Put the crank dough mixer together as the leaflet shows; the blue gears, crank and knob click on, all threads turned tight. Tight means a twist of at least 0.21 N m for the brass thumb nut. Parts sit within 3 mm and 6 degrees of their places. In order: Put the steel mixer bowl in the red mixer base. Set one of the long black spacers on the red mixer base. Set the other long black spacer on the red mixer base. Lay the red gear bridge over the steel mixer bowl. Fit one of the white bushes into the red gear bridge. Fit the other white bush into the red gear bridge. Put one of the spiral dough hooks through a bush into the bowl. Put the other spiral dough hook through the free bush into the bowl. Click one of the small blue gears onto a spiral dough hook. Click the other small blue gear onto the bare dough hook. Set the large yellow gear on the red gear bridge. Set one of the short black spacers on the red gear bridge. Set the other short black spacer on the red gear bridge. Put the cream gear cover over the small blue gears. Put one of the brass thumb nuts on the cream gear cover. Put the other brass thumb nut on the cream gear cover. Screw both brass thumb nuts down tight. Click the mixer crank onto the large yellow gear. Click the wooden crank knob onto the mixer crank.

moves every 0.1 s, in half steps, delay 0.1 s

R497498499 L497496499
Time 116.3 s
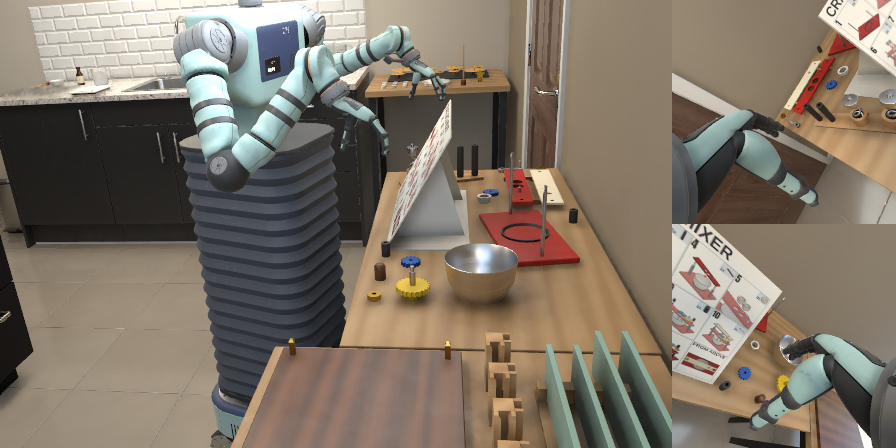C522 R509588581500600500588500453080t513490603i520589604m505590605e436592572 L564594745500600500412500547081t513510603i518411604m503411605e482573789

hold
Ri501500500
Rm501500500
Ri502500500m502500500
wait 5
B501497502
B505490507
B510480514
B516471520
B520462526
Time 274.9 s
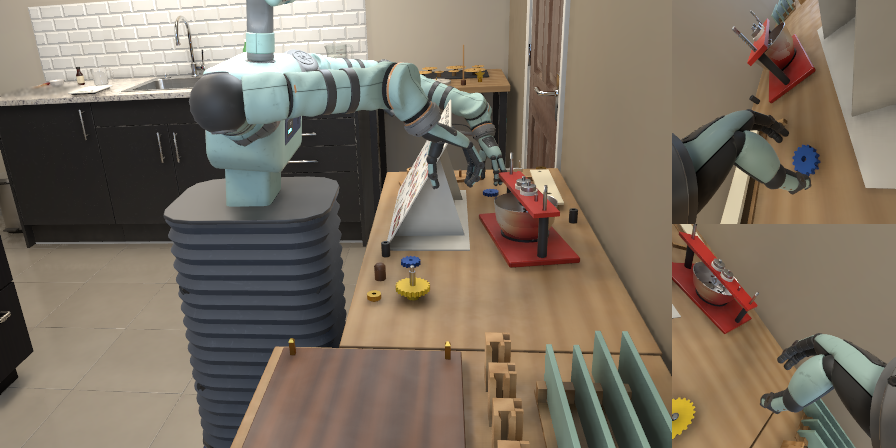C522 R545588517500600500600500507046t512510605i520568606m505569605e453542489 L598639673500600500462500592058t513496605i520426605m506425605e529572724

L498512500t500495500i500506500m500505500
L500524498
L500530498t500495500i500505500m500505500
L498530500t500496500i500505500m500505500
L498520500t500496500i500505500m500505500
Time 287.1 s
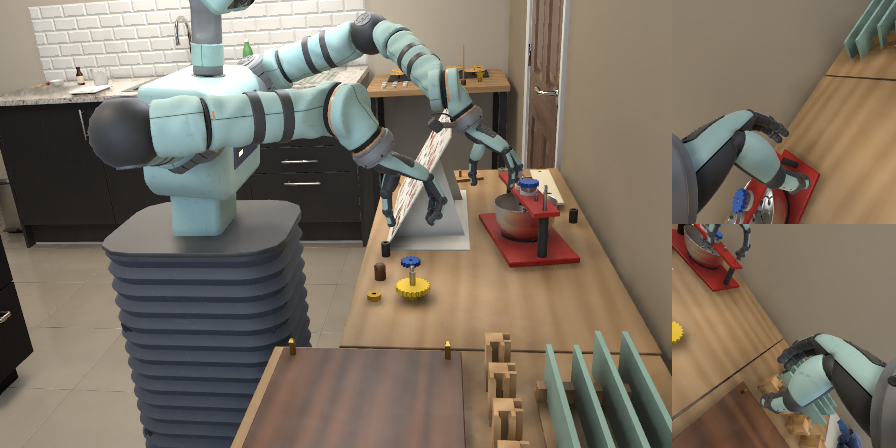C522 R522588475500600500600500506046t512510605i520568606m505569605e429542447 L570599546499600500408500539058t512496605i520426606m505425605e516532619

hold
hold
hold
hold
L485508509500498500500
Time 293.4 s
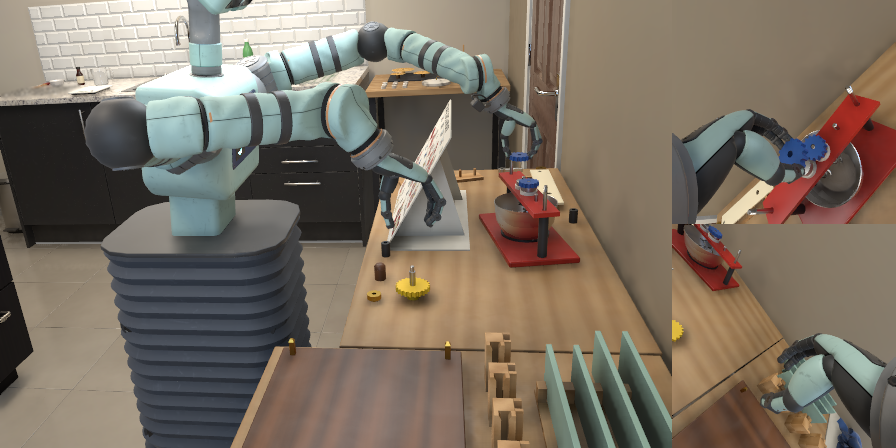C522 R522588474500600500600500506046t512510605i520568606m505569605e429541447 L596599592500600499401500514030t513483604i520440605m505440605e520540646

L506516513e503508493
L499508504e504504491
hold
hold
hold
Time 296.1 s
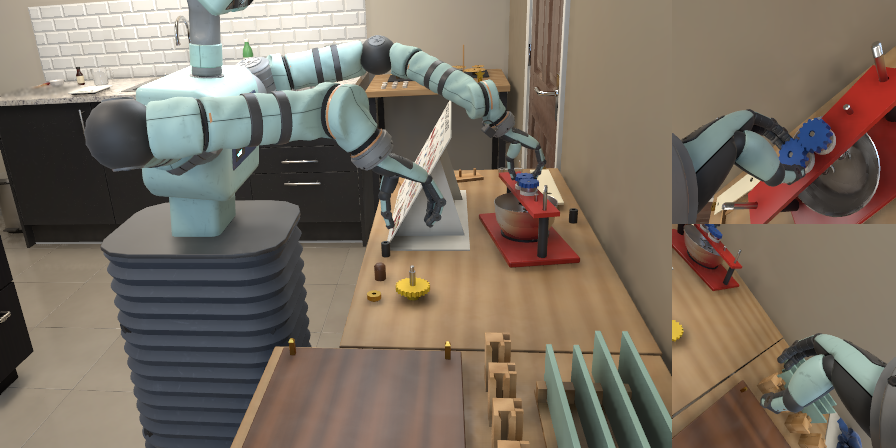C522 R522588474500600500600500506046t512510605i520568606m505569605e429542447 L600613596501600500400501501033t513485604i520440605m505439605e521547642

L496494503t500502500i500497500m500497500
L494484503t500505500i500494500m500494500
L490476502500500502500t500508500i500491500m500492500
L476480502t500505500i500493500
L460490503m500496500
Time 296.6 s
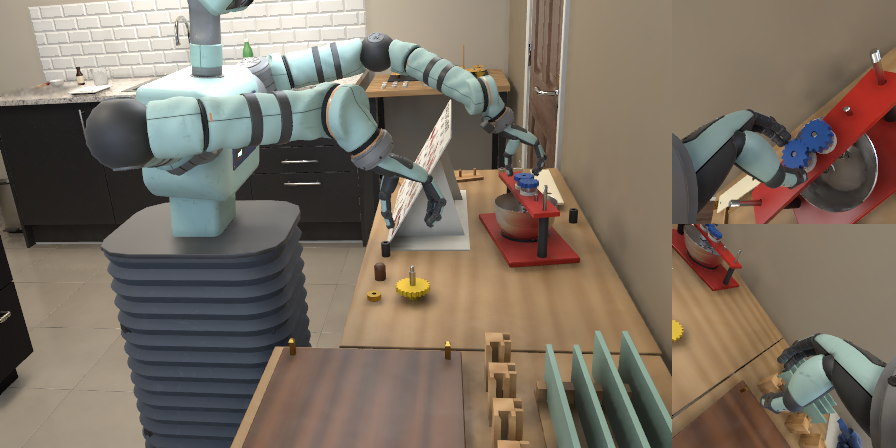C522 R522588474500600500600500506046t512510605i520568606m505569605e429542447 L598610596500600501400500501046t513491604i520432605m505432605e521545643

L462500505
L474506505e497492507
L488510502e501498494
L496514501
L496520501
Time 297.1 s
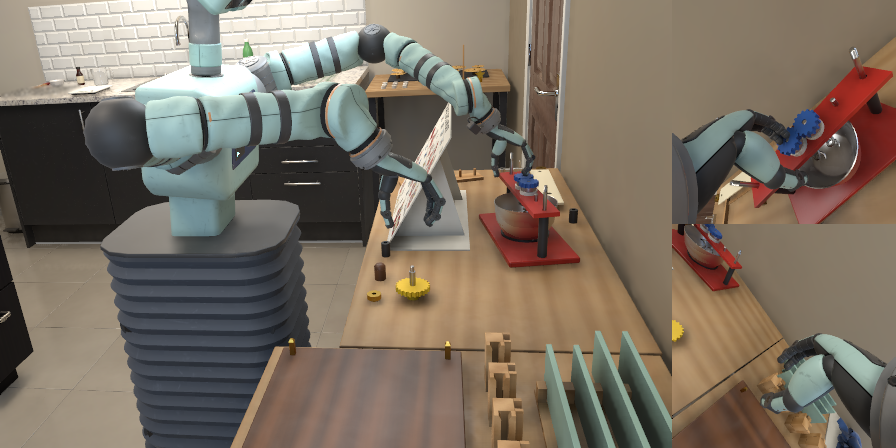C522 R522588474500600500600500506046t512510605i520568606m505569605e429542447 L592611596501600501400501501050t513492604i520430605m505429605e520540647

L498526502
L498530502
L498532502
L499532504i500501501m500501502
L499532504
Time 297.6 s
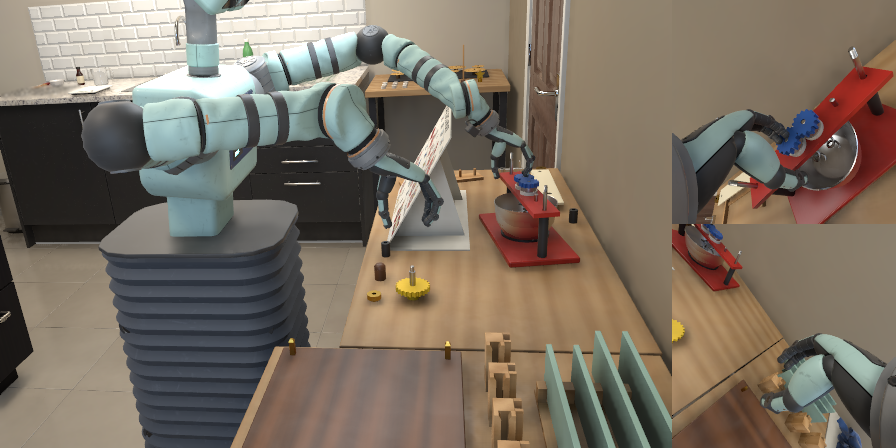C522 R521588474500600500600500506046t512510605i520568606m505569605e430542446 L592612596504600500400504501051t513492604i520429604m505428604e520541646

Lm501502502
Lm501502502
L499532504500500510500
L496526503i500500501
L496518503m501501502
L498510502i500500501m501502502
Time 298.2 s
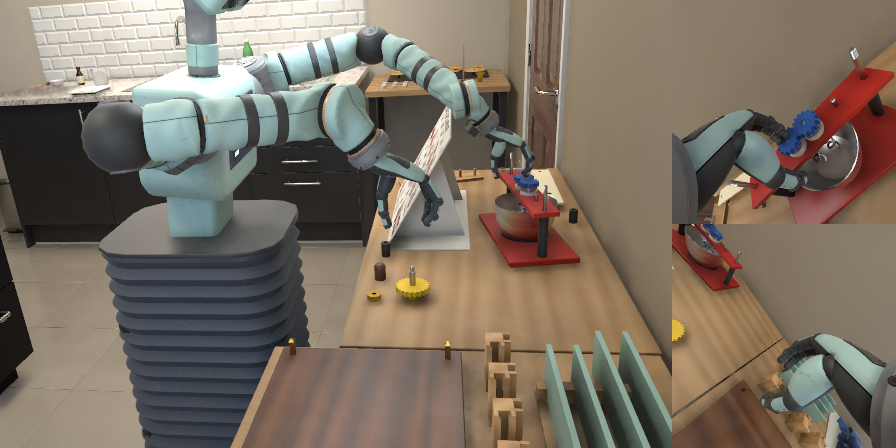C522 R521588474500600500600500506046t512510605i520568606m505569605e430542446 L592611596504600500400504501051t513492604i520429605m505429605e520541647

L498500502m501502502
L496486503
L494470499
L485450484500504502500m500500499
L473442464500508502500i500500499m499499499
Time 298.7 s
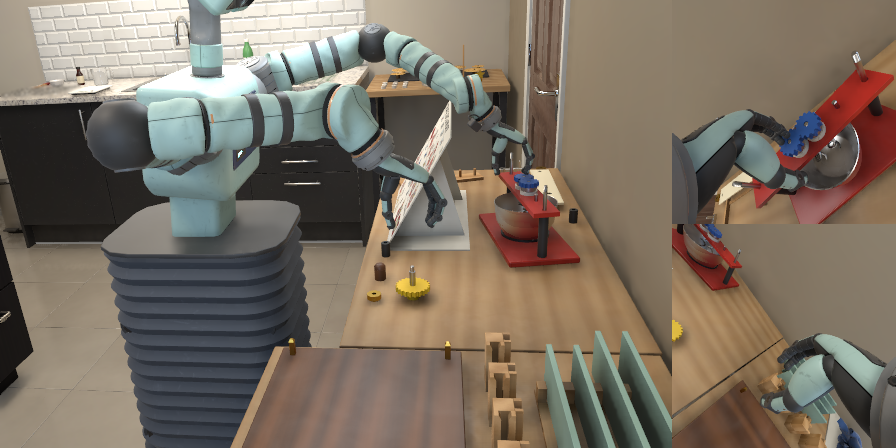C522 R522588474500600500600500506046t512510605i520568606m505569605e429542447 L592609595500600500400500501050t513492604i520429606m506431607e519539647

L463460440500512502500
L453482421500518500500
L452494415500520500500e500490455
L452496415498518500500
L447500418498518500500
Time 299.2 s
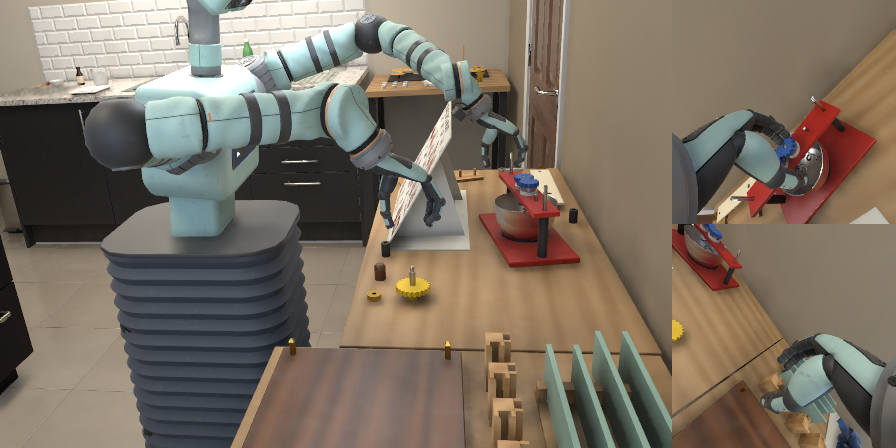C522 R522588474500600500600500506046t512510605i520568606m505569605e429542447 L582600578500600501401500514050t513492604i520430605m505430606e519533640

L441504419500520500500
L437508424500520500500
L436514428498520500500
L431522433498520500500
L428528440500518500500
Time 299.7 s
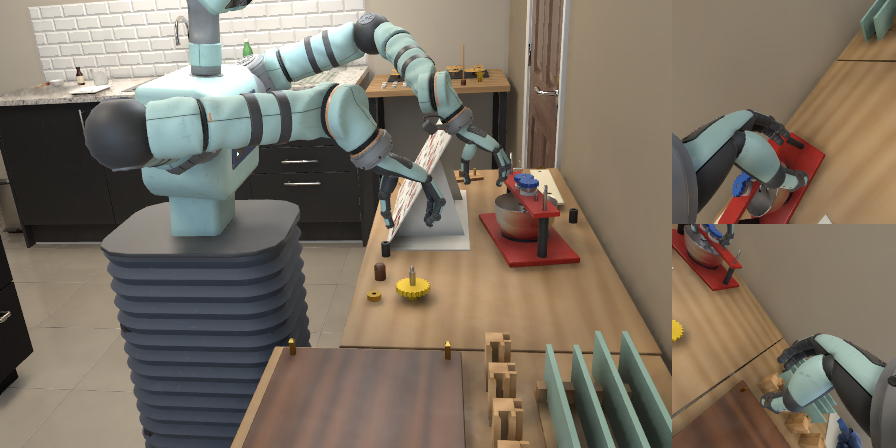C522 R522588474500600500600500506046t512510605i520568606m505569605e429542447 L566603555500600501405500532050t513492604i520429605m505430606e518533629

L425534446500518500500e495508462
L422538453498520500500e497514462
L421538455498520502500e498520466
L421540457500518502500e495520462
L425540459500518500500
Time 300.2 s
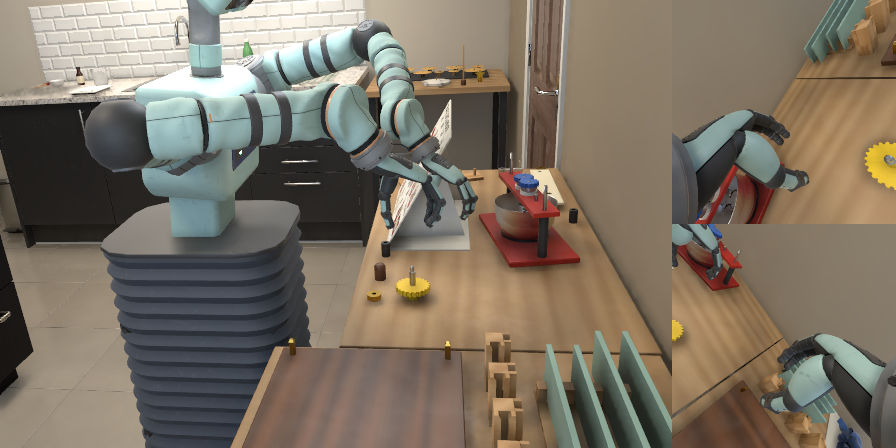C522 R522588474500600500600500506046t512510605i520568606m505569605e429542447 L546613540500600501413500549050t513492604i520429605m505430606e517536619

L430538462498518500500
L444534470498514500500
L458532479500510500500
L474528490
L489520498
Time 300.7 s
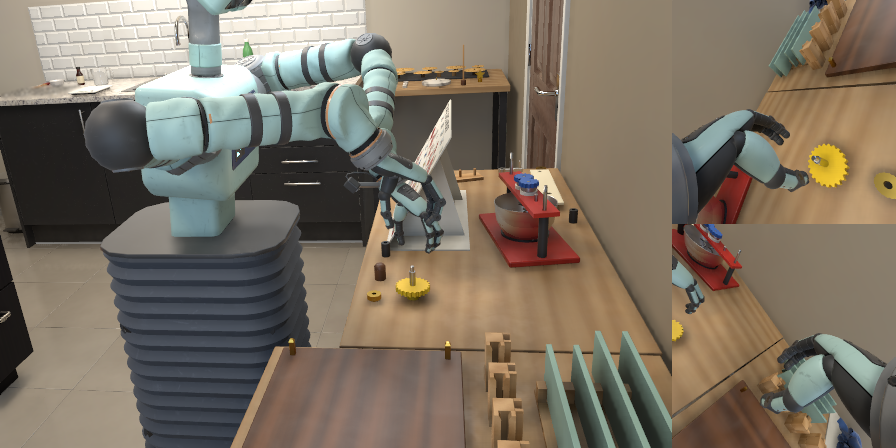C522 R522588474500600500600500506046t512510605i520568606m505569605e429542447 L529624530500600501421500561050t513492604i520429605m505430606e516543609

L496510501
hold
hold
hold
L498516502t500494500i500505500m500505499
